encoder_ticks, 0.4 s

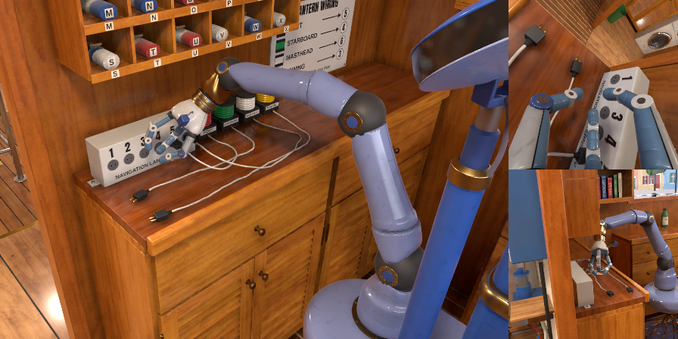R joints -2 21 12 75 36 61 -5, 605 245 96, 29 64 -71, 94 -4 34, 34, tips 0 -25 146, 21 13 146, -21 12 146. Torso joints 290. Base. Camera -248 764 691, 59 -59 -55, -68 -73 4
2026,2290,2179,2898,2456,2737,1991,34,0,-25,146,21,13,146,-21,12,146,290,0,0,2048

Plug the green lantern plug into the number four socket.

2013,2410,2216,2756,2423,2873,1884,34,0,-25,147,22,13,147,-21,12,146,290,0,0,2048
